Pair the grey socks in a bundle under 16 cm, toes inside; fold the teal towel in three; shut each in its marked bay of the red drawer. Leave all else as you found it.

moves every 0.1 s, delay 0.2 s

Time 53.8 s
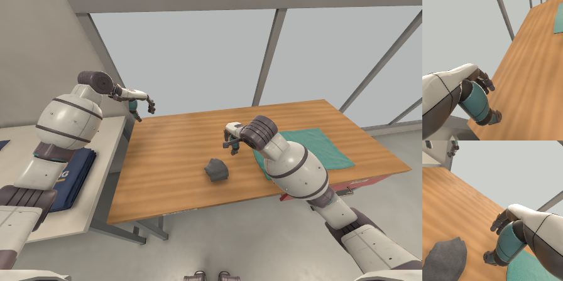C548 R527627364498600506484494599059t521518653i530598655m506598654e613630274 L411620402500600500448500414060t521482653i530402655m506402654e366607281 E500549

R528487540497509500500e500484522
R526488536497508499500
R521489529498506499500
R514493520499504499500
R507497510
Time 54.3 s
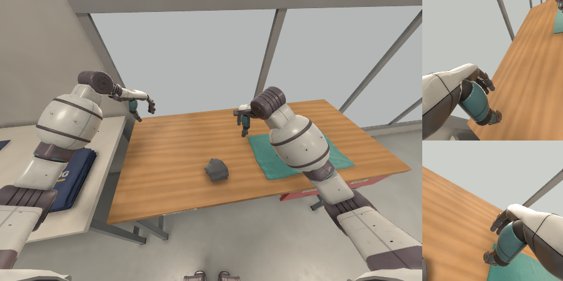C548 R541621383499600500498500600059t521518653i530598655m506598654e612623286 L411620402500600500448500414060t521482653i530402655m506402654e366607281 E500549

hold
hold
hold
R500500500 L500500500 B500500499
B499499493
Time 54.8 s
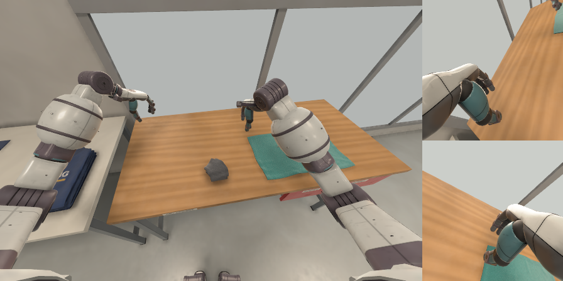C548 R543620387500600500500500600059t521518653i530598655m506598654e612622287 L411620402500600500448500414060t521482653i530402655m506402654e366607281 E500549

B498498482
B497497468
B495496456
B494494445
B493493436
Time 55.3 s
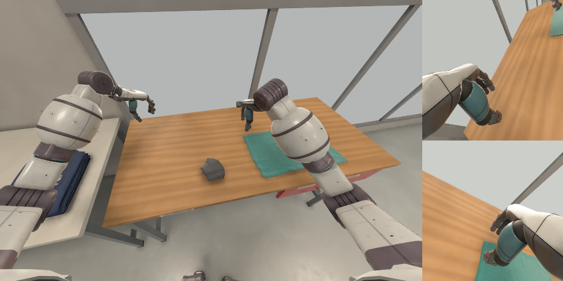C548 R543620387500600500500500600059t521518653i530598655m506598654e614622285 L411620402500600500448500414060t521482653i530402655m506402654e368607283 E500549

B492493429
B491493425
B491493423
B492493423
B492493426
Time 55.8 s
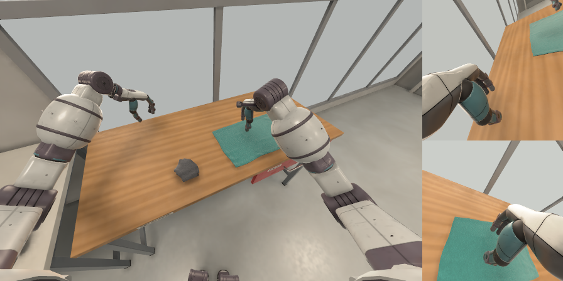C548 R543620387500600500500500600059t521518653i530598655m506598654e612622287 L411620402500600500448500414060t521482653i530402655m506402654e366607281 E500549

B493493432
B493494439
B494495448
B496496460
B498497473
